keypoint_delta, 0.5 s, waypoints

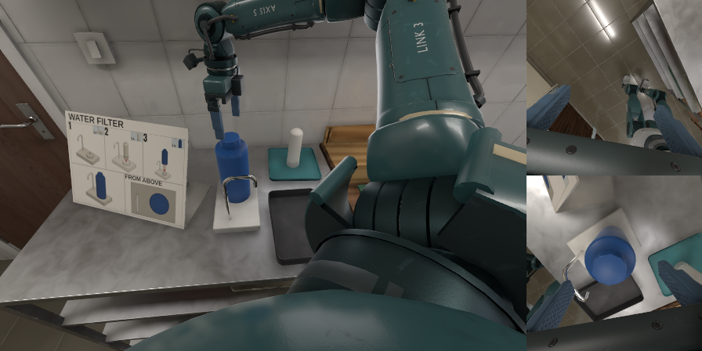R -89 268 489, 0 100 0, 22 0 98, 110. L -530 39 -113, 0 100 0, 67 0 74, 110. Base. Head -48 43. Camera 559, 0 68 73, 100 0 0

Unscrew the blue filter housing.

R499541493510499498490499502 B500500500 E501500
